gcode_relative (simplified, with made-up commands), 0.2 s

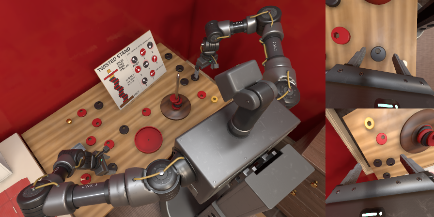R 505 -329 187, 0 0 -100, 0 100 0, 110. L 374 379 63, -5 -40 -91, -99 12 0, 76. Base. Camera -70 351 1210, 42 -29 -86, -57 -82 -1

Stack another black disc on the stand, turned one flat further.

T2 G91 G1 X0.0 Y1.0 Z-21.2 A0.0 B0.0 C-0.8 S76.0
